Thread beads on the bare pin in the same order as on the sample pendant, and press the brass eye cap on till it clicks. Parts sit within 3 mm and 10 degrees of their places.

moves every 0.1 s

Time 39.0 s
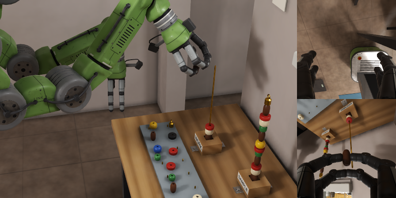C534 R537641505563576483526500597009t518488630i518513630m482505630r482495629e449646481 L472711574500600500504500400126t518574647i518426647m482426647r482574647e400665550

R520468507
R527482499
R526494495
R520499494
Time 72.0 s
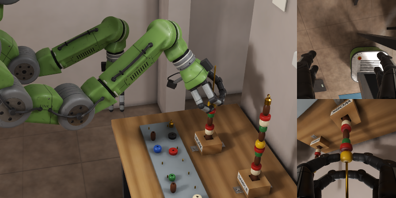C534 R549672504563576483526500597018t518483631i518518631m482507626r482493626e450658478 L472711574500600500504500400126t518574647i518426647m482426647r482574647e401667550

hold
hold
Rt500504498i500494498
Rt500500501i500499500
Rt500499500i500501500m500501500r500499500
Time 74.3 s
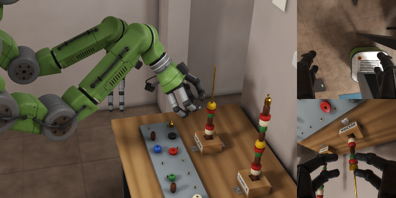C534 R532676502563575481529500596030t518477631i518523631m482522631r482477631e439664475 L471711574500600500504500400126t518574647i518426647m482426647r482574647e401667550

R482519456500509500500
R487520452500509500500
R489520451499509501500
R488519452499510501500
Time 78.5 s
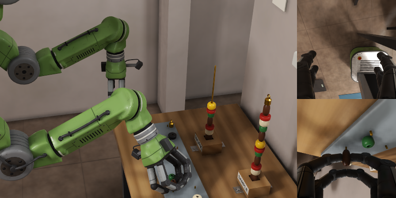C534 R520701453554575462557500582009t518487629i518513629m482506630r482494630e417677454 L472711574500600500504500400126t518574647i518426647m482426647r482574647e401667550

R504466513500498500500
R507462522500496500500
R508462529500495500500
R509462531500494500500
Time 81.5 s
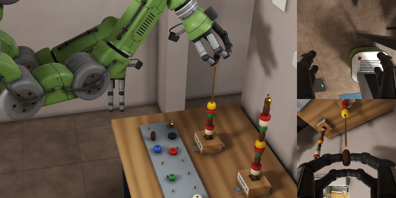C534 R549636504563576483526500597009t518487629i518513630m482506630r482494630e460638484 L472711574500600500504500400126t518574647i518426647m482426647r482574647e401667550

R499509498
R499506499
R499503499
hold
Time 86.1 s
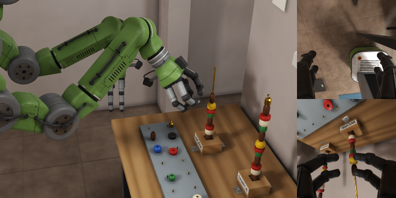C534 R531671502564575482527500596026t518479631i518521630m482521631r482479631e440663476 L471711574500600500504500400126t518574647i518426647m482426647r482574647e401667550

R483529457500503501500
R486530455500503501500
R487530455500503500500
R486529456500503500500
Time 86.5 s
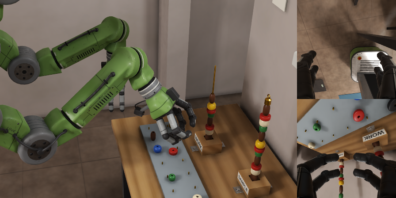C534 R525685482562576480531500595026t518479631i518521630m482521631r482479631e428672463 L472711574500600500504500400126t518574647i518426647m482426647r482574647e401667550

R486528457499503500500
R488526460499503500500
R491520469
R493514480500501500500
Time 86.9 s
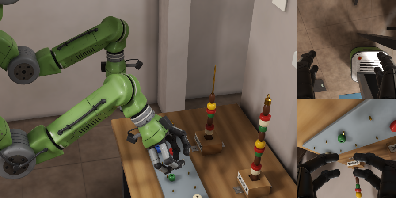C534 R521695467562576478533500594026t518479631i518521630m482521631r482479631e417677455 L472711574500600500504500400126t518574647i518426647m482426647r482574647e401667550

R496507490
hold
hold
hold
hold
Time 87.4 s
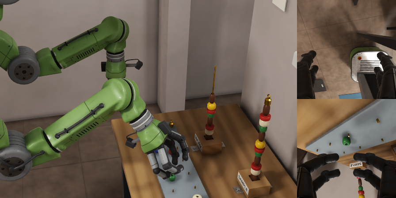C534 R521696465561576478534500594026t518479631i518521630m482521631r482479631e415678454 L472711574500600500504500400126t518574647i518426647m482426647r482574647e401667550

R500504500
R500510500
R500515500
R499518500
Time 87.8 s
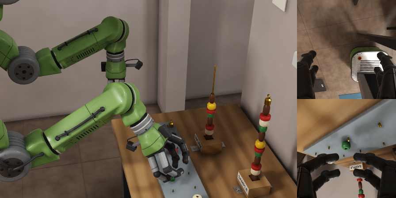C534 R521700466561576478534500594026t518479631i518521630m482521631r482479631e414678454 L472711574500600500504500400126t518574647i518426647m482426647r482574647e401667550

R499515500
R499510500
R499504500
hold
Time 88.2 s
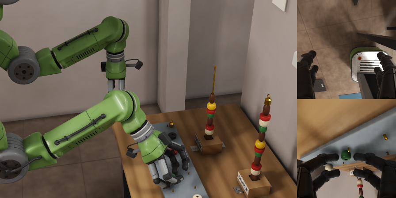C534 R521705466561576478534500594026t518479631i518521630m482521631r482479631e413679453 L472711574500600500504500400126t518574647i518426647m482426647r482574647e401667550

hold
R499500499
Rt500503500i500497500m500497500r500503500
Rt500505500i500495500m500495500r500505500
Rm500495500r500505500
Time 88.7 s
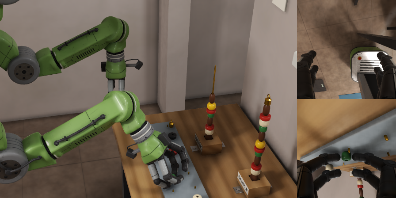C534 R521705466561576478534500594019t518482631i518518630m482518631r482482631e413679453 L472711574500600500504500400126t518574647i518426647m482426647r482574647e401667550

Rt500503500i500495500m500495500r500505500
Rt500503500i500495500m500495500r500505500
Rt500498500i500499500m500495500r500505500
Rt500499499i500499499m500499499r500501499
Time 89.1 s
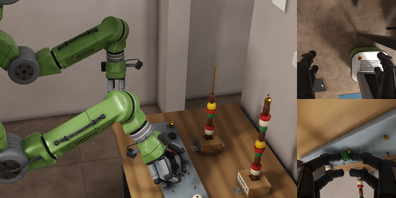C534 R521705466561576478534500594017t518483631i518516631m482512631r482488631e413679453 L472711574500600500504500400126t518574647i518426647m482426647r482574647e401667550

Rt500505496i500491495m500493496r500506496
Rt500511494i500485491m500487492r500513492
Rt500513492i500481488m500483489r500517489
R499498500i500482490m500489493r500512493
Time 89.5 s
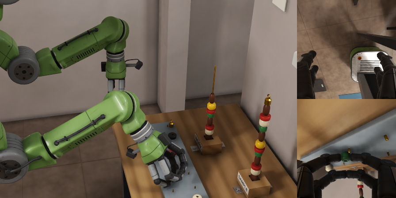C534 R521705465561576478534500594012t518485629i518513629m482506626r482494626e413679453 L472711574500600500504500400126t518574647i518426647m482426647r482574647e401667550

R499492500t500514494i500480490m500487493r500513493
R500484501
R502472506t500513493
R505462513i500480488m500488492r500512492
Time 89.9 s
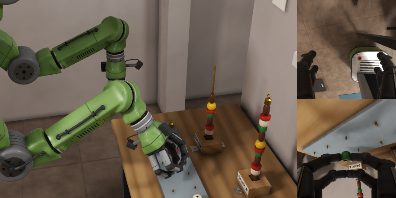C534 R521696467562576478534500594012t518485630i518514631m482506628r482494628e415678454 L472711574500600500504500400126t518574647i518426647m482426647r482574647e401667550

R508458520500499500500t500512493i500481489m500489493r500511493
R510457526t500511494i500482490m500490494r500510494
R510457528500498500500t500510494i500483490m500491494r500509494
R510457528i500484491m500492495r500508495
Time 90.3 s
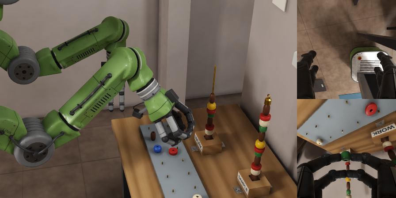C534 R526678479562575479532500595012t518485630i518514631m482506628r482494628e427672461 L472711574500600500504500400126t518574647i518426647m482426647r482574647e401667550

R510457528500498500500t500510495
R510457528t500509495
R510456528500498500500i500485491
R510456528
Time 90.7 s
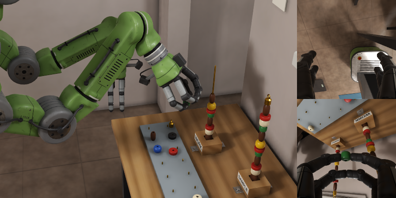C534 R531659491563575480529500596012t518485631i518514631m482506628r482494628e440662471 L472711574500600500504500400126t518574647i518426647m482426647r482574647e401667550

R510457527501498500500i500485492m500493496r500507496
R511458527
R513459525500498500500
R516462522500498500500
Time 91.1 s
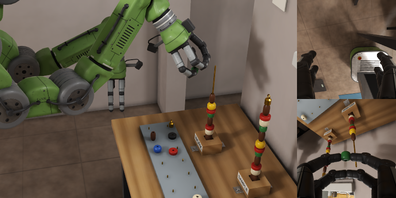C534 R536641503563576482527501596012t518485631i518514631m482506628r482494628e450648481 L472711574500600500504500400126t518574647i518426647m482426647r482574647e401667550

R524473513
R529486503
R526496496501499499500
R519501494
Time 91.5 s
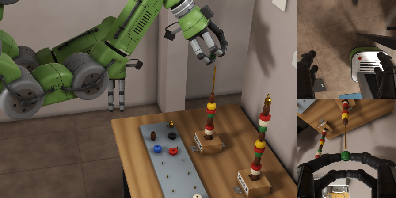C534 R548636505562576483526500596012t518485631i518514631m482506628r482494628e459639485 L472711574500600500504500400126t518574647i518426647m482426647r482574647e401667550

R509501495
R502500497
hold
hold
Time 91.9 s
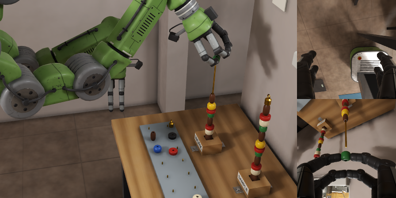C534 R549636505563576483526500597012t518485631i518514631m482506628r482494628e461639484 L472711574500600500504500400126t518574647i518426647m482426647r482574647e401667550

R499504500
R499507500
R499507499
R499505499
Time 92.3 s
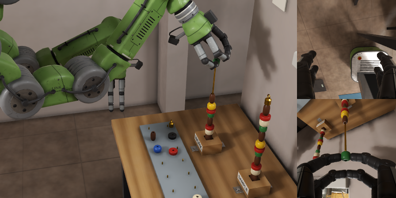C534 R549638505563576483526500597012t518485631i518514631m482506628r482494628e460641484 L472711574500600500504500400126t518574647i518426647m482426647r482574647e401667550

R499504499
R499504499
hold
hold
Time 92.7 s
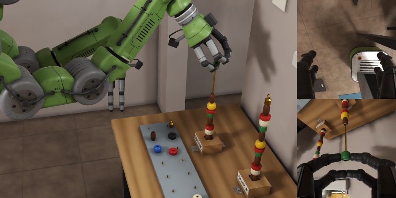C534 R549640505563576483526500597012t518485631i518514631m482506628r482494628e460642484 L472711574500600500504500400126t518574647i518426647m482426647r482574647e401667550

hold
R498506499
R498515499
R499526499
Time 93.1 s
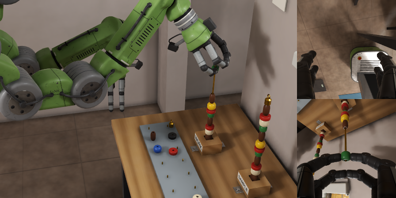C534 R549644505563576483526500597012t518485631i518514631m482506628r482494628e459644483 L472711574500600500504500400126t518574647i518426647m482426647r482574647e401667550

R499533499
R499533499
R499529499
R499519499
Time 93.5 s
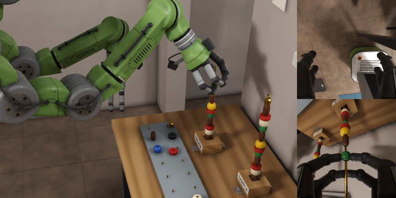C534 R549658505563576483526500597012t518485631i518514631m482506628r482494628e455652481 L472711574500600500504500400126t518574647i518426647m482426647r482574647e401667550

R498511499
R498504500
R499501500
hold
hold
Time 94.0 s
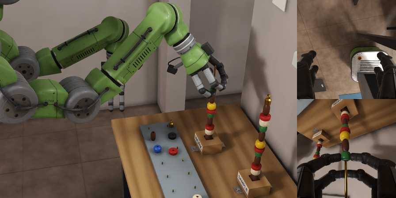C534 R549660505563576483526500597012t518485631i518514631m482506628r482494628e454654481 L472711574500600500504500400126t518574647i518426647m482426647r482574647e401667550

Rt500507496i500489494m500495497r500505497
Rt500502499i500496498m500498499r500502499
Rt500499500i500500501m500501500r500499500
Rt500499500i500501500
Rt500499500i500501500m500502500r500498500
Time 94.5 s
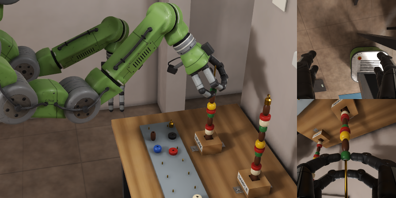C534 R549660505563576483526500597016t518483631i518515632m482507628r482493628e454654481 L472711574500600500504500400126t518574647i518426647m482426647r482574647e401667550

Rt500498499i500502499m500503500r500497500
Rt500495500i500505499m500508501r500492501
Rt500491499i500510499m500514501r500486501
Rt500495500i500507500m500512502r500488502
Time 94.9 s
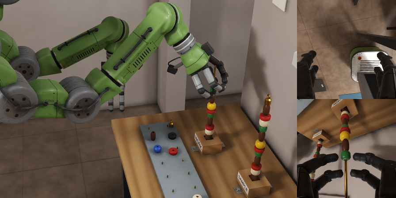C534 R549660505563576483526500597030t518476631i518522630m482517629r482482629e454654481 L472711574500600500504500400126t518574647i518426647m482426647r482574647e401667550

Rm500509502r500492502
Rt500501500m500504501r500496501
hold
Rm500501500
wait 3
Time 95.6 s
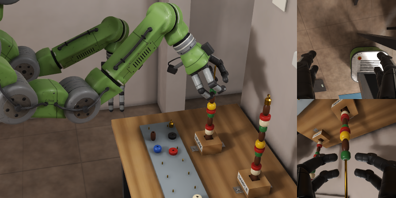C534 R549660505563576483526500597032t518476630i518524631m482524630r482477630e454654481 L472711574500600500504500400126t518574647i518426647m482426647r482574647e401667550

R491499501
R481499503
R469501504
R462504502
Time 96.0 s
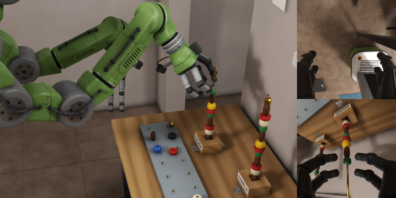C534 R539661506564575484526499597032t518476630i518524631m482524630r482477630e449656480 L472711574500600500504500400126t518574647i518426647m482426647r482574647e401667550

R470512485499501500500
R484521466499502500500
R495526456500502501500
R500526454500502501500
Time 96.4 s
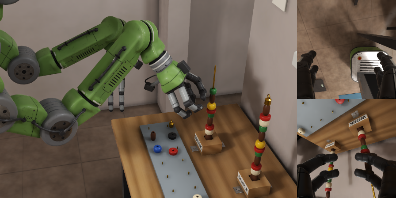C534 R534670492563576482528500596032t518476630i518524631m482524630r482477630e440665472 L472711574500600500504500400126t518574647i518426647m482426647r482574647e401667550

R501525454500502500500
R501524454500502500500
R500524454500503500500
R500525454
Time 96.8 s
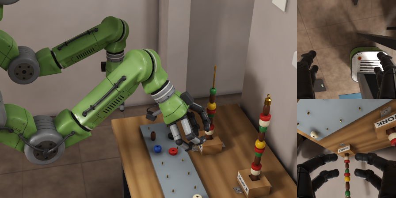C534 R535681472562576480531499595032t518476630i518524631m482524630r482477630e434671462 L472711574500600500504500400126t518574647i518426647m482426647r482574647e401667550

R501525455499502500500
R501524455499502500500
R501524457500502500500
R501522460500502499500
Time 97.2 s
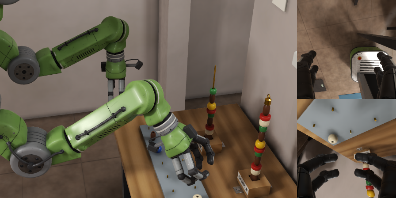C534 R536692453561576478533500594032t518476630i518524631m482524630r482477630e428675455 L472711574500600500504500400126t518574647i518426647m482426647r482574647e401667550

R500516470
R499510480
R499504490
R499501497
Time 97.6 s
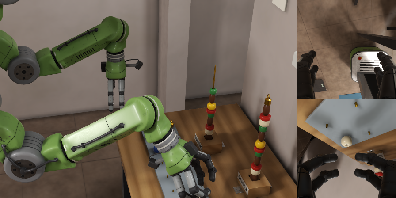C534 R536696445562576478534500594032t518476630i518524631m482524630r482477630e426677453 L472711574500600500504500400126t518574647i518426647m482426647r482574647e401667550

hold
hold
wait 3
R499499501
hold
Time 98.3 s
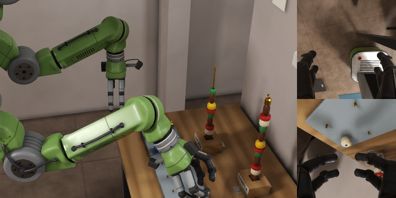C534 R536696445562575478534500594032t518476630i518524631m482524630r482477630e426677453 L472711574500600500504500400126t518574647i518426647m482426647r482574647e401667550

hold
hold
R500505499
R500510499
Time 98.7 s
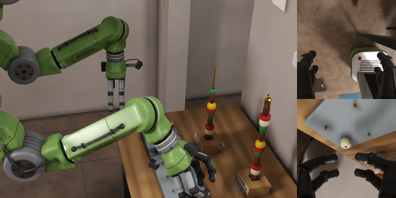C534 R536698445562576478534500594032t518476630i518524631m482524630r482477630e425677453 L472711574500600500504500400126t518574647i518426647m482426647r482574647e401667550

R500515500
R499517500
R499515500
R499510500
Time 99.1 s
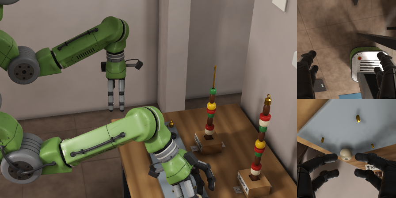C534 R536704445562575478534500594032t518476630i518524631m482524630r482477630e424678453 L472711574500600500504500400126t518574647i518426647m482426647r482574647e401667550

R499504500
R499501500
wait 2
Rt500503500i500497500m500497500r500502500
Rt500509500i500492500m500492500r500508500
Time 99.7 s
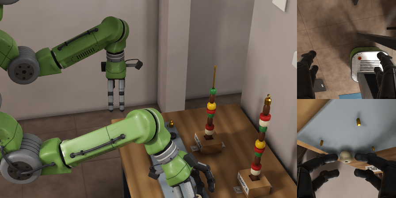C534 R536705445562575478534500594028t518478630i518523631m482522630r482478630e423678453 L472711574500600500504500400126t518574647i518426647m482426647r482574647e401667550

Rt500503500i500497500m500497500r500503500
Rt500503499i500494498m500495498r500505498
Rt500506496i500488493m500489494r500511494
Rt500512493i500482489m500482490r500518490
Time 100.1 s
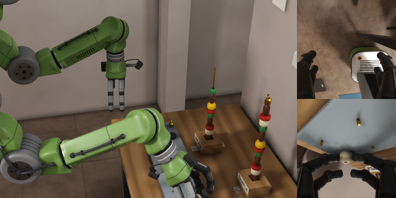C534 R536705445562575478534500594018t518482630i518517629m482512627r482488627e423678453 L472711574500600500504500400126t518574647i518426647m482426647r482574647e401667550

R499498500
R499492500t500514494i500482492m500490496r500510496
R499484501t500514494i500481492
R500474508m500492497r500508497
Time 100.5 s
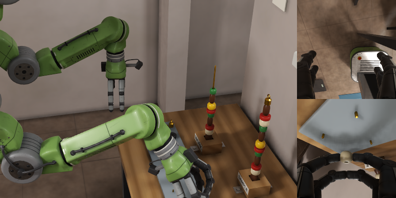C534 R536700446562575478534500594017t518484631i518517630m482506625r482493625e424678453 L472711574500600500504500400126t518574647i518426647m482426647r482574647e401667550

R500465516t500513492i500480490
R500462525t500512492i500482491m500493496r500507497
R500463533500499500500t500511493i500484492m500495497r500505497
R500463536500498501500t500510494i500485493m500496498r500503498
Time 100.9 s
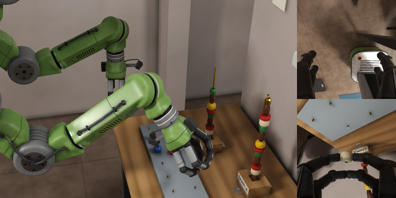C534 R536684458562575478533500594017t518484631i518517630m482507626r482494626e430675456 L472711574500600500504500400126t518574647i518426647m482426647r482574647e401667550

R501462536500498501500t500509495i500486494m500497499r500502499
R501463536i500487494m500498499
R500463537500499500500i500488494m500499499r500501499
R500463536500498500500t500508495
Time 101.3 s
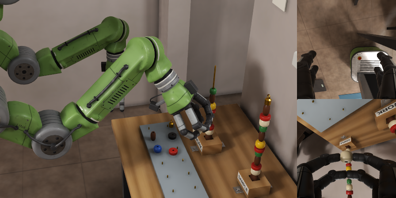C534 R536668474562575479531500595018t518483631i518517630m482507626r482493626e439668463 L472711574500600500504500400126t518574647i518426647m482426647r482574647e401667550

R500462536i500488495
R500462536500499500500r500501500e517474521 Le501501500
R500463536500498500500m500499500
R500463535501498500500
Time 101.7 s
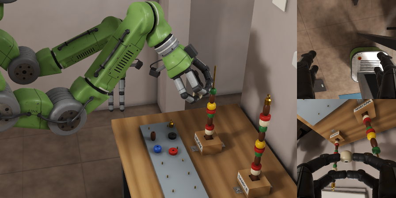C534 R537652490563575481529501596018t518483631i518517631m482507626r482493626e446657473 L472711574500600500504500400126t518574647i518426647m482426647r482574647e401667550

R500463535501498500500
R502464534
R507467531500498500500
R517476520
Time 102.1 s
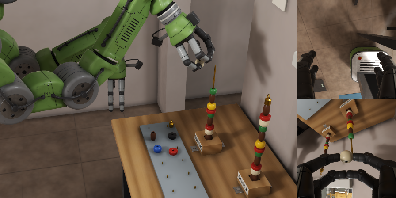C534 R539637505563576482526500596018t518483630i518517631m482507626r482493626e453645483 L472711574500600500504500400126t518574647i518426647m482426647r482574647e401667550

R526486507
R526495498
R519500494
R509501495
